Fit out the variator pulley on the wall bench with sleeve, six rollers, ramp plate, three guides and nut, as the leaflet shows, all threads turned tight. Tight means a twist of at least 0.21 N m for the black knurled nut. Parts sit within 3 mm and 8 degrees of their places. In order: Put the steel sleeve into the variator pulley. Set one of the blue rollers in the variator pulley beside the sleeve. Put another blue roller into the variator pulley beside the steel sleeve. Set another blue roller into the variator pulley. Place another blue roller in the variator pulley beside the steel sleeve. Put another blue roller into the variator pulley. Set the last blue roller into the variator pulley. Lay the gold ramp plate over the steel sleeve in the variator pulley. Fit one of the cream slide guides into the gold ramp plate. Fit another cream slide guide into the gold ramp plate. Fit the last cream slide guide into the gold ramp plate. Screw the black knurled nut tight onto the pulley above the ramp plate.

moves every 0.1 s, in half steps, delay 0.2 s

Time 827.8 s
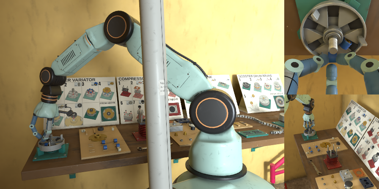C511 R400586443477597493478488403009t500487647i514508646m492504644e486481424

R500510500
hold
hold
R500500500
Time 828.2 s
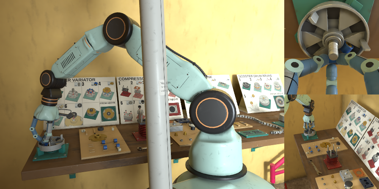C511 R400588443477597493478488403009t500487646i514509646m492504644e486482424

R501496498
R499498497
hold
R501502498
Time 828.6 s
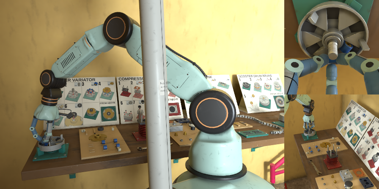C511 R400587443477597493478488403009t500487647i514508646m492504644e486482424

R501504498
R500504500
hold
hold
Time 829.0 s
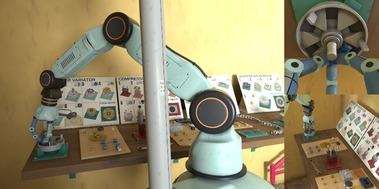C511 R401588443477597493478488403009t500487647i514508646m492504644e486482424

hold
hold
Rt500503498i497496498
Rt500501500i499499500
Rt500499500i501501500m499501500
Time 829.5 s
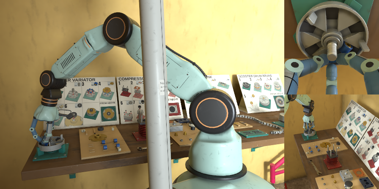C511 R400588443477597493478488403009t500487647i514508646m492504644e486482424

Rt500497500i503502500m497502500
Rt500496499i504502499m495503500
Ri504501500
Rt500498500i504501500
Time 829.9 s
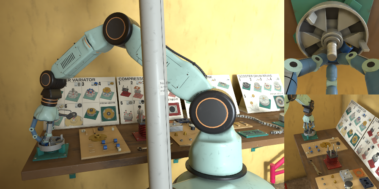C511 R400588443477597493478488403015t500484647i515510646m490506644e486482424

hold
R500502500i504501501
hold
hold
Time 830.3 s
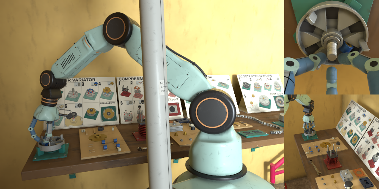C511 R400588443477597493478488403019t500482646i517511645m488507644e486482424

R500486500i504501502
R502468501i505501502
R506442501500502500500i501500501
R513426505500510500500t500497500i498499500m498501501
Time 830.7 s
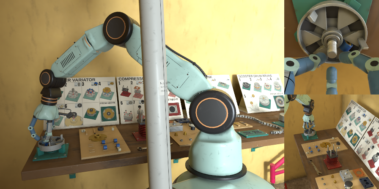C511 R401585443477597493478488403022t500482647i520512647m487507644e487481424

R537432512499528497500m496502502
R564452521500546493500t500498500m496502502
R582470526498560492500m496502502
R587486529500566493500
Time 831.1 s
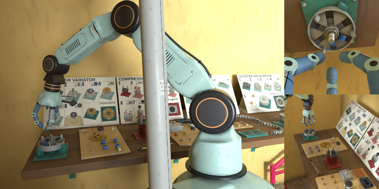C511 R409571446478598497458488410024t500479647i519511647m485509645e496471422

R590498531501570494500
R589506530501568494500
R589510530502568497500
R589512530503568499500
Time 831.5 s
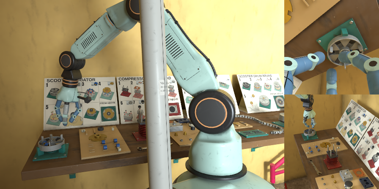C511 R428570452483598507419491442026t500479647i518511647m482510646e507462420

R589518530504568500500
R587526529506566501500
R580540525507562504500
R574550524506556506500
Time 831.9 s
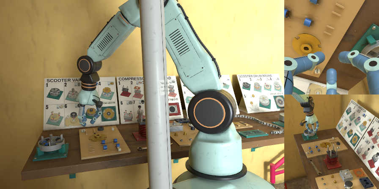C511 R447574459489598517401491488026t500479647i518511647m482510646e516457420

R548552516502536504500
R525548510502520501500
R508534502
R502516501
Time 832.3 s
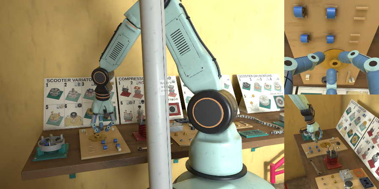C511 R459585463492597522402488517026t500479647i518511647m482510646e516458422

R500506500
hold
hold
R498508499
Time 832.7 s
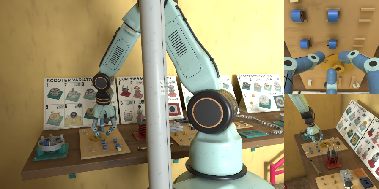C511 R459587463492597523402488518026t500479647i518511647m482510646e514459423

R497518501
R497526501
R499528502
R499528502
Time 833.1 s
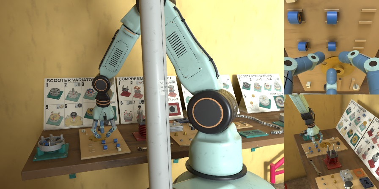C511 R459590463492597523402488517026t500479647i518511647m482510646e512461424

R499522502
R500514500
R500506500
R500502500
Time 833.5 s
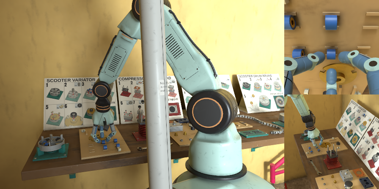C511 R458595463492597523402488518026t500479647i518511647m482510646e509463426

hold
Rt500505500i495497500m504498500
hold
Rt500505500i495497499m504498500
Rt500505500i496497499m504498500
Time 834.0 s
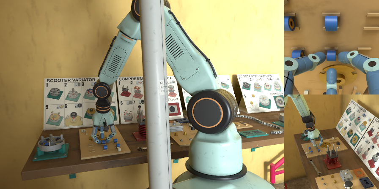C511 R458595463492597523402488517019t500483647i515509647m485509647e509464426

Rt500502499i497498498m502499499
Rt500504498i493496497m505497497
Rt500504497i493495496m505497497
Rt500505498i493494497m505497498
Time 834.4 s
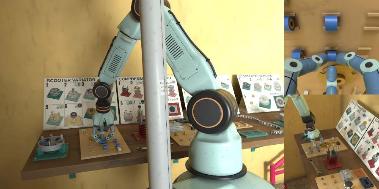C511 R458595463492597523402488517013t500485647i513508646m488507645e509464426

Rt500505498i495494497
hold
hold
R500488500
R498472499
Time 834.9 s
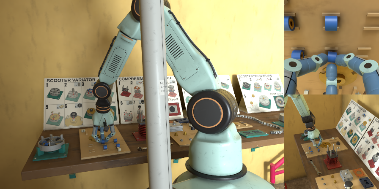C511 R458595463492597523402488517008t500485646i511508646m493504643e509464426

R492450498500498500500
R481432493500496500500i496493497
R456430488498490499500
R430436485499482497500
